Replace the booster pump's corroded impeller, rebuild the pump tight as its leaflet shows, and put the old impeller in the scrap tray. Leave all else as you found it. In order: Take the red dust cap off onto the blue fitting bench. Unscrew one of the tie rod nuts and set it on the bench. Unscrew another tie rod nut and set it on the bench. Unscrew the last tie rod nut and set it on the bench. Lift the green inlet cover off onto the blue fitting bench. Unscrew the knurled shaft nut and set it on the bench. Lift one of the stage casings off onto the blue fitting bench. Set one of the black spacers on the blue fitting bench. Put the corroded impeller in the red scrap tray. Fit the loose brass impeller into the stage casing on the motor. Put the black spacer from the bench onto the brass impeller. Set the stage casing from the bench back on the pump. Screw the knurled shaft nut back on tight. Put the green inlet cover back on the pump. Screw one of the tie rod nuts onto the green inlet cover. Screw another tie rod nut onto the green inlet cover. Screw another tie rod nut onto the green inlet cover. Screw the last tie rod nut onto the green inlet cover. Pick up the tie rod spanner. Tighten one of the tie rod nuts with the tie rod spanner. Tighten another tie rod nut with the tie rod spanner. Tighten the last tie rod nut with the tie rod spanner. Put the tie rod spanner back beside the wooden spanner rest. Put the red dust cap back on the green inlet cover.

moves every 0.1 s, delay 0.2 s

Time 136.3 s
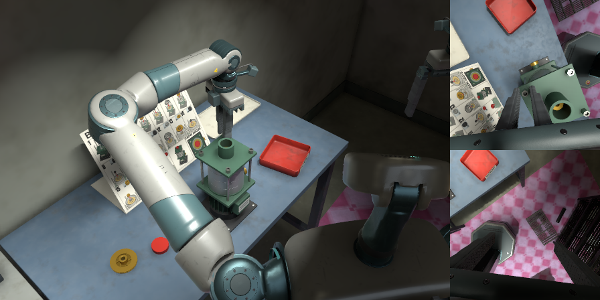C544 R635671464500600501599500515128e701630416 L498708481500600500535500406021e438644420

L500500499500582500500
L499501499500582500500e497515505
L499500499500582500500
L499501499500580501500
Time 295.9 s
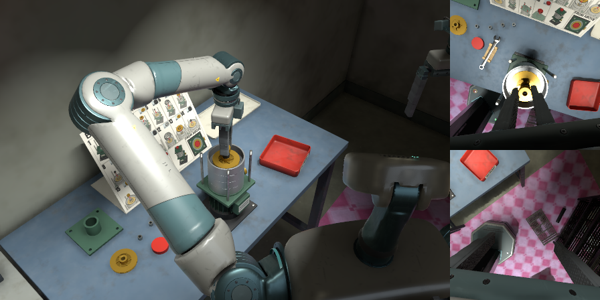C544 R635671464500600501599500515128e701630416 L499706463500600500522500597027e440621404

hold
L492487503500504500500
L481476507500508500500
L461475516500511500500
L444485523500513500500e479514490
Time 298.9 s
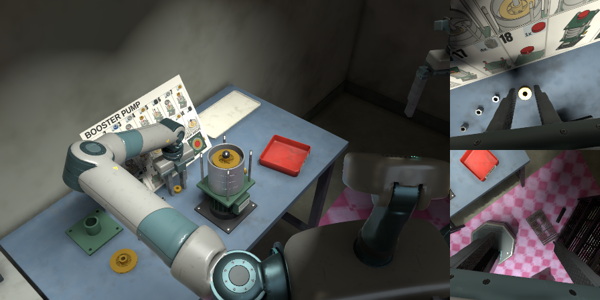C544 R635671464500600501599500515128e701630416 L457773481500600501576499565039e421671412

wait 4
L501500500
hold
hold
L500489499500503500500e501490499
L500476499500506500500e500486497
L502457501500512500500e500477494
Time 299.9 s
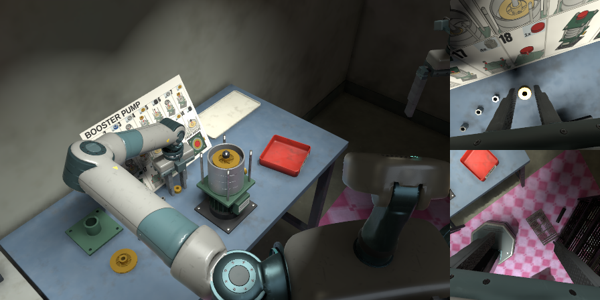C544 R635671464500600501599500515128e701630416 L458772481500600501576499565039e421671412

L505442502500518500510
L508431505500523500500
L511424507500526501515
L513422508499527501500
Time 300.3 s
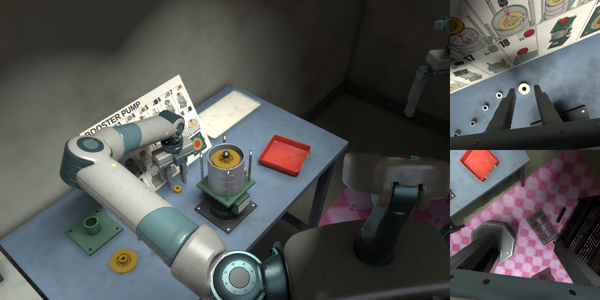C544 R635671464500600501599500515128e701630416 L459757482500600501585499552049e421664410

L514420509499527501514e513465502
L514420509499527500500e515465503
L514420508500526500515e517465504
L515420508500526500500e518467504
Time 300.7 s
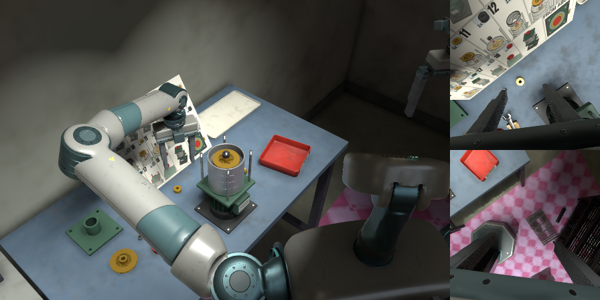C544 R635671464500600501599500515128e701630416 L462734485500600501596500526078e424654410

L516420507500526500515e521468507
L521422505500527500500e523468507
L527429499500527500514
L539449484500527500500
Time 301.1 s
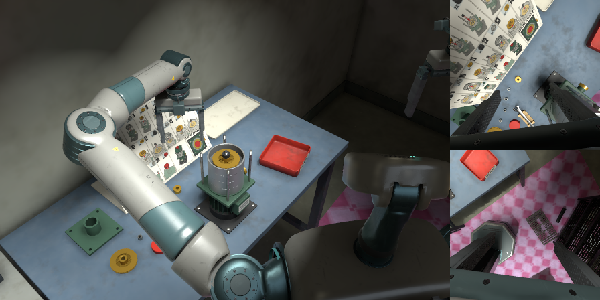C544 R635671464500600501599500515128e701630416 L467709488500600501600500499108e429644411

L549471468500527500506
L556488453500527501500
L558497446500527501500
L556504444500527500500e500491494
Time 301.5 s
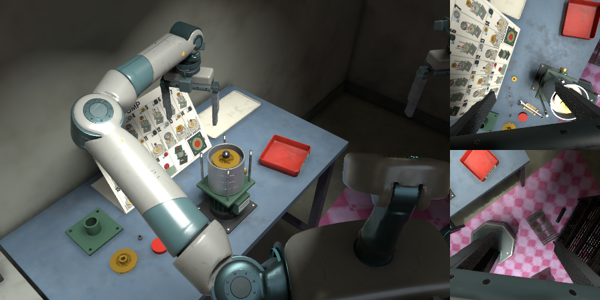C544 R635671464500600501599500515128e701630416 L480697482500600501596500471128e433638411

L552512447499526500500e501494497
L539522459499524499500
L525529472499521499500
L513526485499515499500
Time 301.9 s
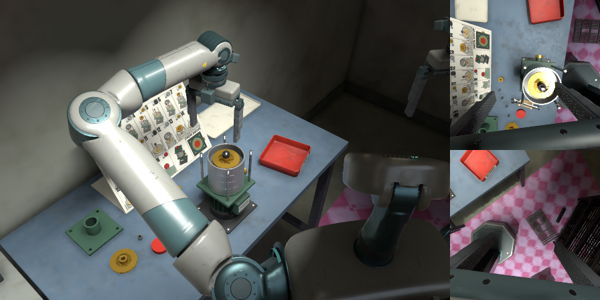C544 R635671464500600501599500515128e701630416 L496699466499600501584502446128e433635409

hold
hold
hold
hold
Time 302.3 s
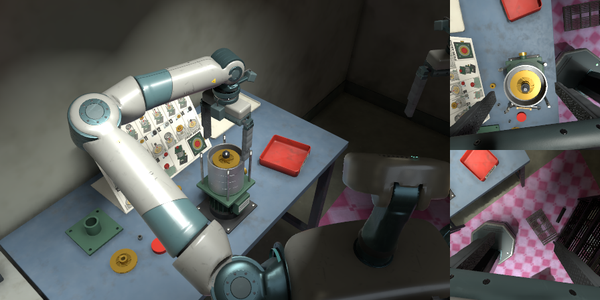C544 R635671464500600501599500515128e701630416 L499705463500600501577501436128e432638411

hold
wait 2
L499511499
L499521500
L499530500
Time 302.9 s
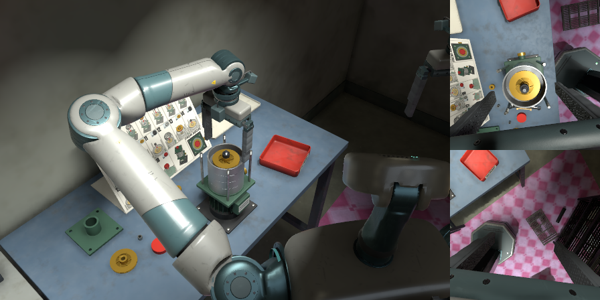C544 R635671464500600501599500515128e701630416 L499705463500600501576500435128e432639411

L499532500
L499528500
L499521499
L500514499
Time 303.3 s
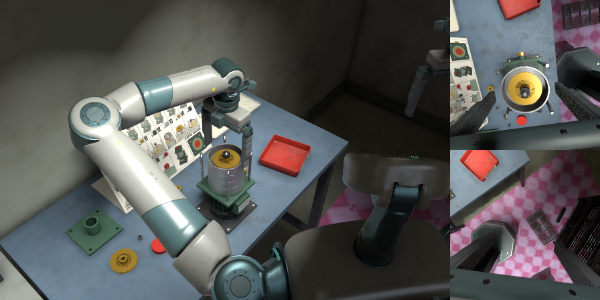C544 R635671464500600501599500515128e701630416 L499714463500600500576500435128e431643412

L500509499e500501501
hold
hold
L500501499
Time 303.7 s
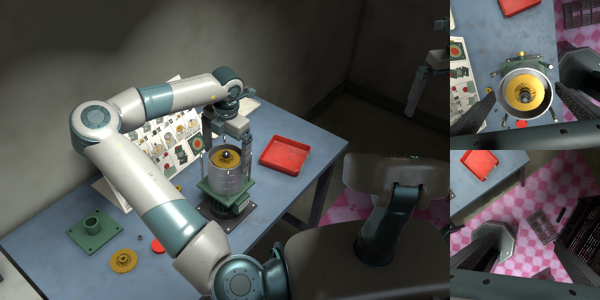C544 R635671464500600501599500515128e701630416 L499718463500600500576500435128e431644413

L500501499500500500460
L500501499500500500460
L500500499500500500460
L500500499500500500490
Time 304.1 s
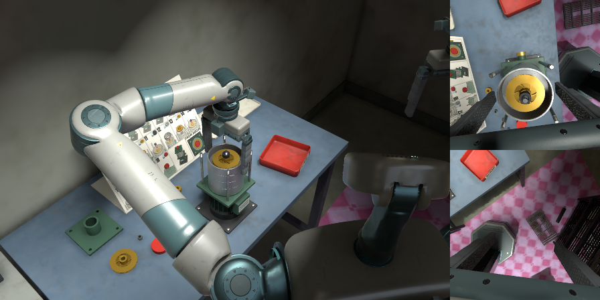C544 R635671464500600501599500515128e701630416 L499718463500600500576500435111e431644413

L500500499500500500490
L500500499500500500490
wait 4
L500490499
L500479499
L500468499
L500463498
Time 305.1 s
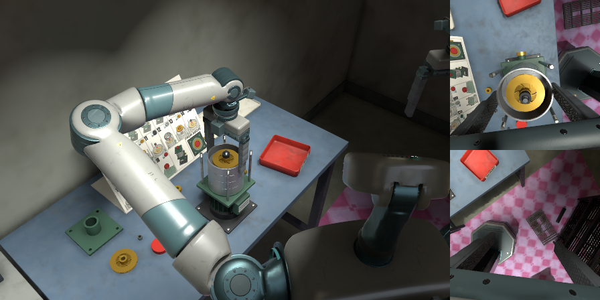C544 R635671464500600501599500515128e701630416 L499715463500600500576500435110e431644413

L499458497
L494456495e501481488
L478458487e489485476
L458465476e474494462
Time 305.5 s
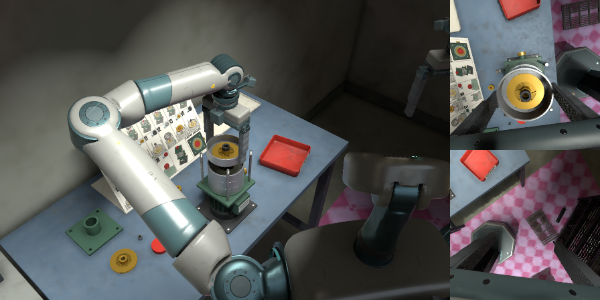C544 R635671464500600501599500515128e701630416 L498703463500600500576500435110e432639411

L441475467e461505450
L432485460e455515443
L431497455e454523439
L433508451e455530437
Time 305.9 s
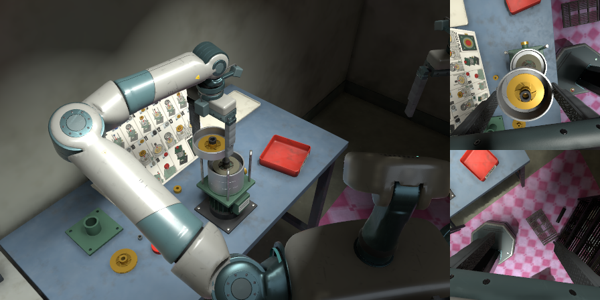C544 R635671464500600501599500515128e701630416 L482696454500600501576500435110e422639398

L439522447e458537437
L446532445e461543437
L453542444e466548439
L459549444e470551438
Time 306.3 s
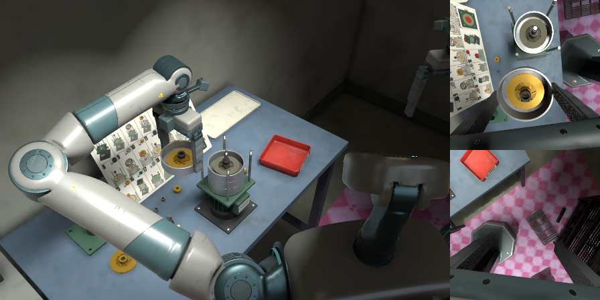C544 R635671464500600500599500515128e701630416 L465700441500600501576500435110e409649378

L462553444e475554437
L465554444e479557435
L466554444e484558431
L466554444
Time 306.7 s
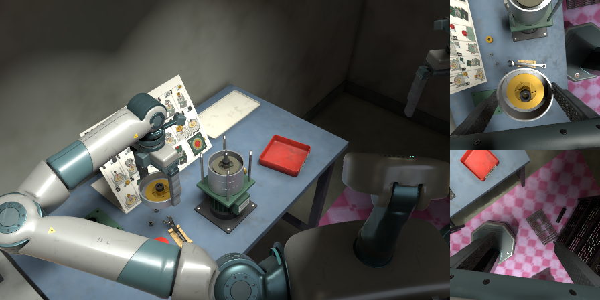C544 R635671464500600500599500515128e701630416 L452718422500600501576500435110e400665359

L466555444
L466554444
L466554444e511560423
L466554444
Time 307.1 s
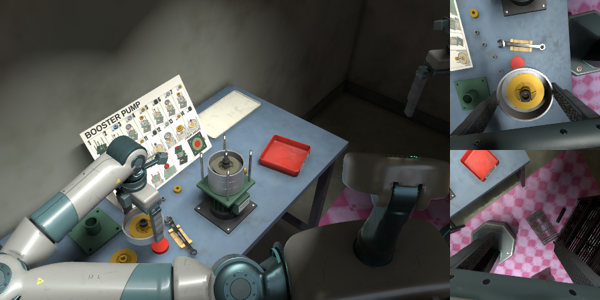C544 R635671464500600501599500515128e701630416 L442733408500600501576500435110e398683337

L467554444
L468555446
L470557450e532532427
L474559456
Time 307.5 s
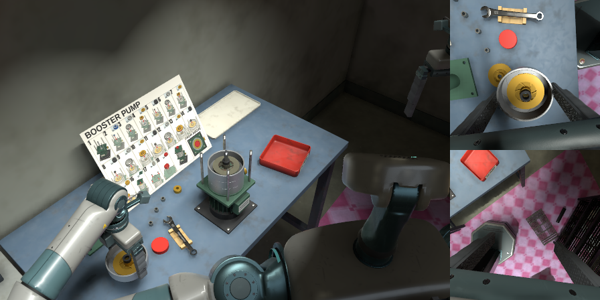C544 R635671464500600501599500515128e701630416 L431752390501600501576500435110e405701313

L481556469
L489548481
L495532491
L499517496
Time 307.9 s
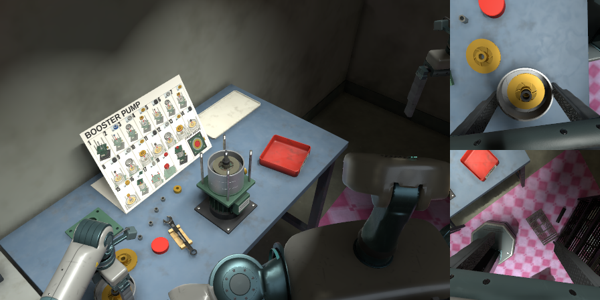C544 R635671464500600501599500515128e701630416 L425769380501600500576500435110e413706297

hold
hold
hold
hold
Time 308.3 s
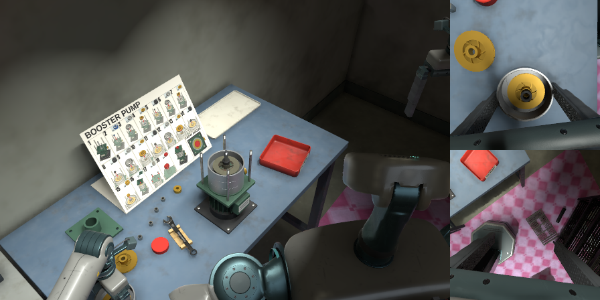C544 R635671464500600501599500515128e701630416 L425771380500600500576500435110e413706296

L500504500500500500518
hold
hold
hold
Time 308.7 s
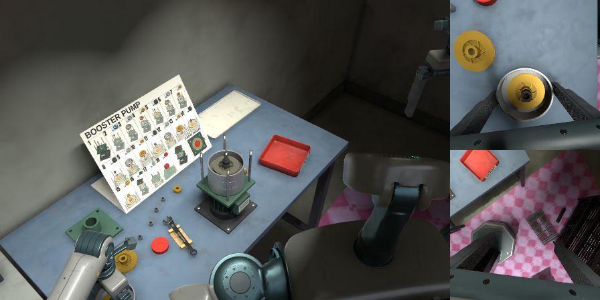C544 R635671464500600501599500515128e701630416 L425772380500600500576500435128e413705296

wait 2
L500489499e501504498
L501478499e500503500
L502465501e497499503
L505458504e492488509
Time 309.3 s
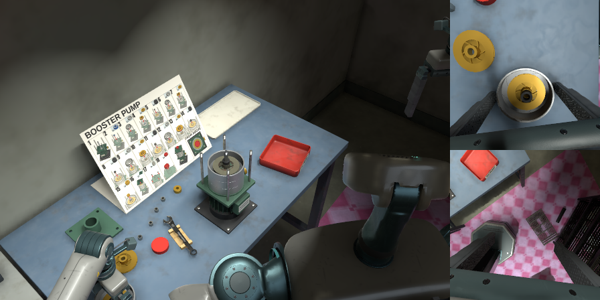C544 R635671464500600501599500515128e701630416 L425771380500600500576500435128e413706296

L514451515e482475525
L526447527e474469544
L536445539e468466563
L542445545500500500485
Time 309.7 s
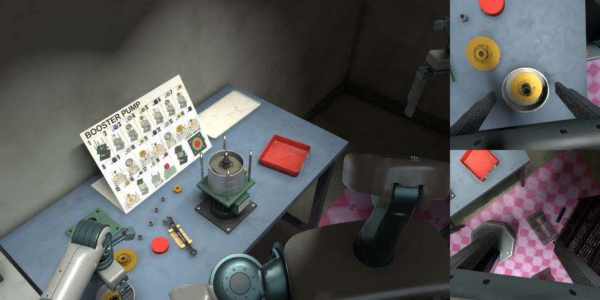C544 R635671464500600501599500515128e701630416 L427758382500600501576500435128e409701301

L545446548
L547447549500500500485
L547447549
L548447549500501499485
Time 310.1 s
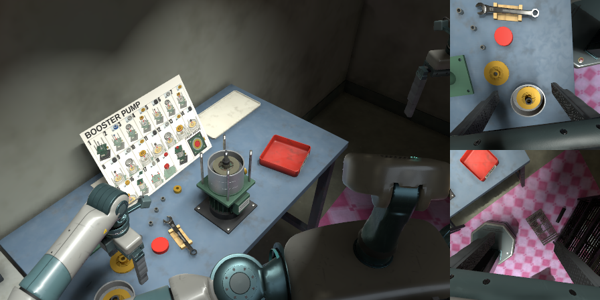C544 R635671464500600501599500515128e700630416 L438741396500600501576501436099e400690325

L547447549
L548447549500500499486e507445584
L548447549
L548447550500500500485
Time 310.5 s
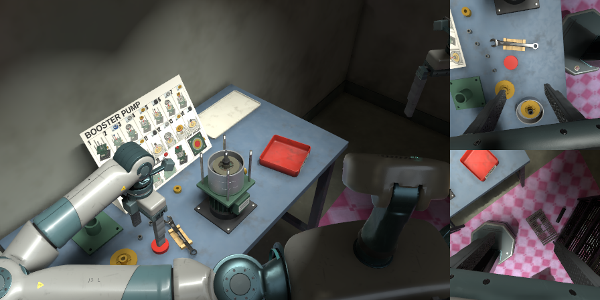C544 R635671464500600501599500515128e700630416 L452725411500600500576500435070e398675352

L548448550
L549451552501500500485
L551457554
L553464556501500499495e542456568
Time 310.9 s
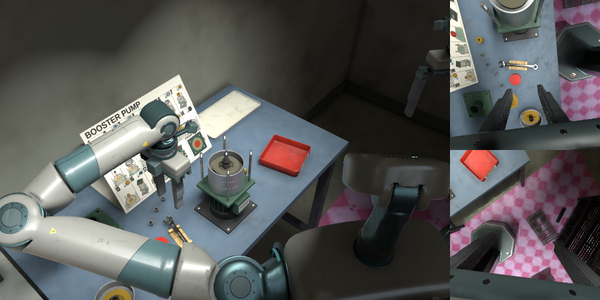C544 R635671464500600501599500515128e701630416 L468707428500600500576500435039e405658375

L556474559
L557483561
L557495560
L553506557
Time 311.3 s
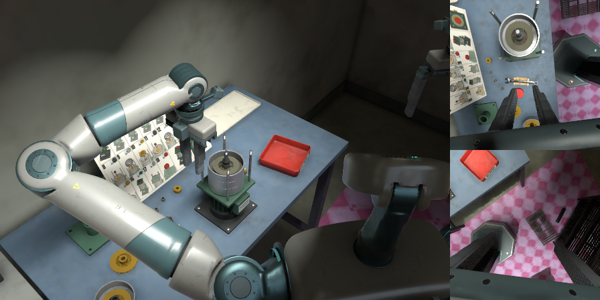C544 R635671464500600501599500515128e701630416 L482698444500600500576500435034e418646396

L541519544e536497545
L527529529
L513526514
L505518505
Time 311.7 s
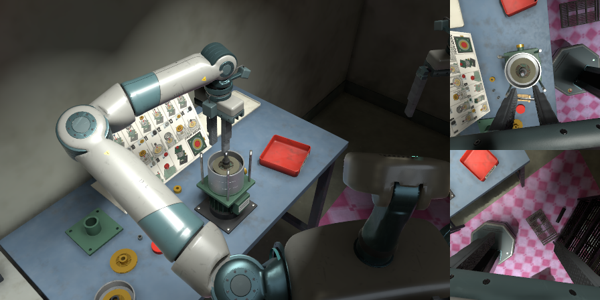C544 R635671464500600501599500515128e701630416 L498700461500600500576500435034e430643412

hold
hold
hold
hold
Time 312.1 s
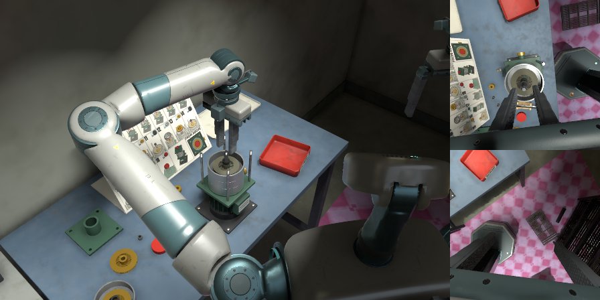C544 R635671464500600501599500515128e701630416 L499704463500600500576500435034e431645413

hold
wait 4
L499512499
L498523500
L498533500
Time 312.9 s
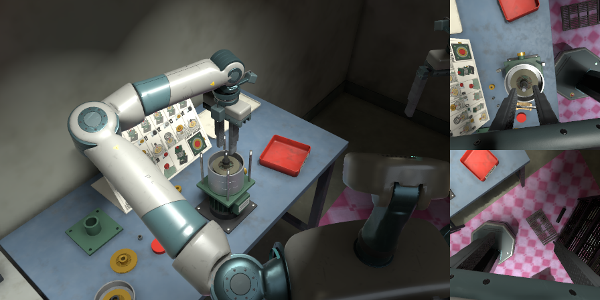C544 R635671464500600501599500515128e701630416 L499706463500600501576500435034e430645413

L499536500
L500530500
L500523499
L500515499
